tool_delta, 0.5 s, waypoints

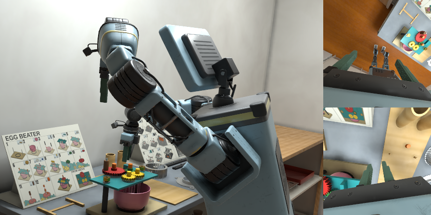R -108 570 2012, -8 100 1, 24 0 97, 28. L -140 212 1436, 0 100 0, 26 0 97, 110. Base. Camera 1544, 1 16 99, 100 -9 0

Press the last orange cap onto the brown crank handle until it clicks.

R503647593495508541500 L500500500500500500500 B500500500
